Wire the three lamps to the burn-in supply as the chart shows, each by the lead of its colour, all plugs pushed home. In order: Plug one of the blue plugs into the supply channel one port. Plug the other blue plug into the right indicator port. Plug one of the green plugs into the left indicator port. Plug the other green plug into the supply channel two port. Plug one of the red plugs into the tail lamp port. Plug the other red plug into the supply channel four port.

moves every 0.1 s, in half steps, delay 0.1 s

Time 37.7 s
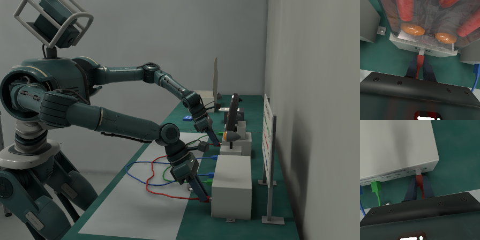C514 R517622500550586492483500401016e420552484 L539623632550586492484500401016e464553690

R515502496 L516500498
R517502496 L518500499499500497500
R519502495 L518500499
R522502494 L520500498
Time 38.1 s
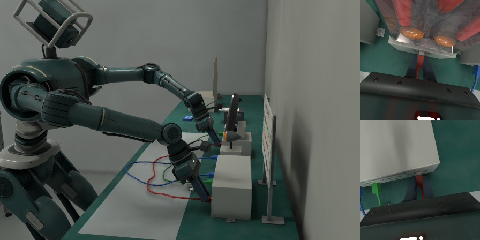C514 R518622500549587492483500401016e422552485 L540623632550586492484500401016e465553689

R522502494 L523500497
R524502495 L523500497
R527502494 L525500498
R503504499501500498500 L504502500501500498500
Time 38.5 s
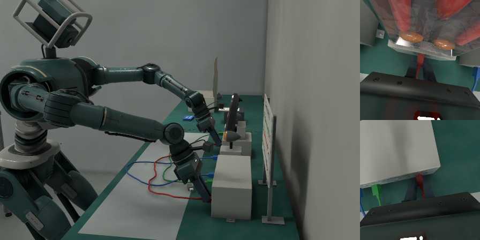C514 R519622500548587492483500401016e423553486 L541623632549587492484500401016e465554687

hold
R503504499499500497500 L504502502499500497500
hold
hold
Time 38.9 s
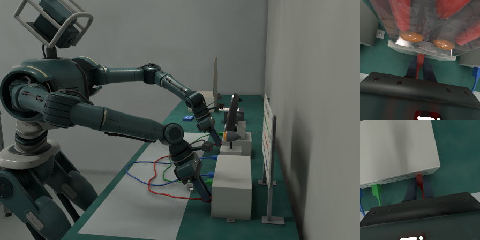C514 R519622500549587492483500401016e423553485 L541623632549587492484500401016e465554688

hold
R502502501500500500500 L502502501500500500500
hold
hold
hold
R500500500 L500500500
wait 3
R500500500500500500524 L500500500500500500524
hold
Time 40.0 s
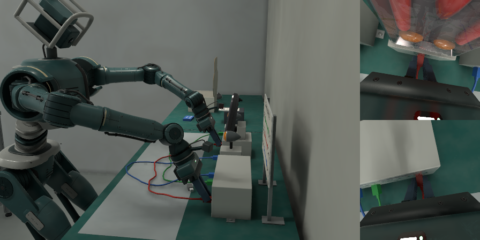C514 R519622500549587492483500401016e422553485 L541623632549587492484500401016e465554688

hold
hold
hold
hold
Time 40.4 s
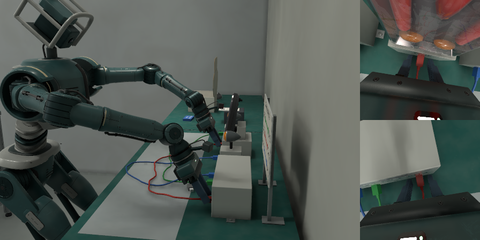C514 R519622500549587492483500401040e422553485 L541623632549587492484500401040e465554688

hold
R491486500501500498500 L492486503501500498500
R480468502 L480468506
R463446505499500497500 L462444507499500497500
R448434510 L448432510
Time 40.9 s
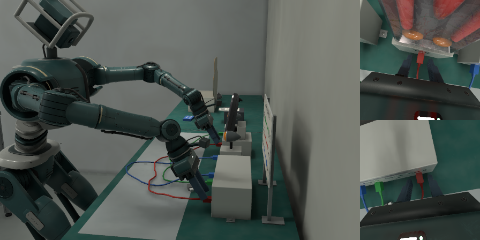C514 R516618500550586492483501401040e420551483 L538619632550586492484500401040e464552691

R436428511 L438426512
R432428512 L432426512e470458544
R433432512 L432432510
R439438510 L439438510
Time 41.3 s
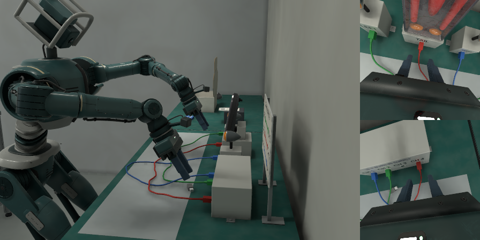C514 R503603502551586491483500401040e409546477 L525604635551586491484500401040e458545700

R453450508 L452450510
R467466505 L466464507
R481484503 L481482503502500501500
R493494501
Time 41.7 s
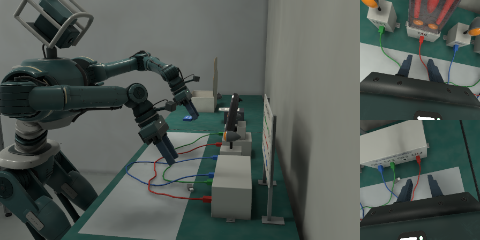C514 R494594504551586491483500401040e400543473 L516594636551586491484500401040e453540706

hold
hold
hold
hold
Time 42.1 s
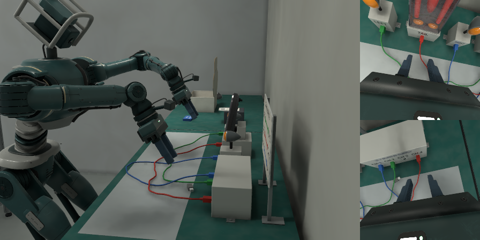C514 R494594504550586491483500401040e399543473 L516594636551586492484500401040e453540706

hold
hold
hold
hold
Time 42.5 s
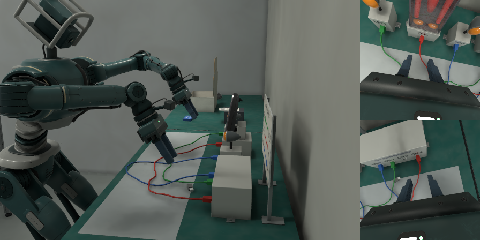C514 R494594504550586491483500401040e399543473 L516594636551586492484500401040e453540706

done
